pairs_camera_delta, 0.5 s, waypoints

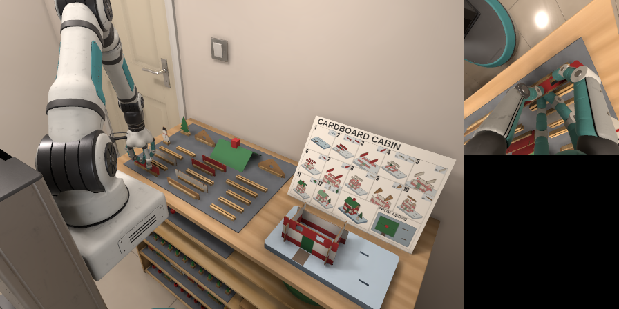R -349 23 1202, 0 81 59, 61 -47 64, 2, tips 0 -6 145, 41 -13 147, 7 8 146, -6 8 146, -41 -13 147. Base. Camera 1577, -1 -81 -59

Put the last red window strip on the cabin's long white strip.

position x=+62 y=-16 z=-52 rotation rx=-0.5 ry=-0.2 rz=+0.1 grip=-2 thumb thumb_x=+0 thumb_y=+10 thumb_z=-6 index index_x=+0 index_y=+0 index_z=+0 middle middle_x=-6 middle_y=-8 middle_z=-5 ring ring_x=+5 ring_y=-6 ring_z=-4 little little_x=+0 little_y=+0 little_z=+0 | base forward=+0 left=+0 turn_left=+0.0
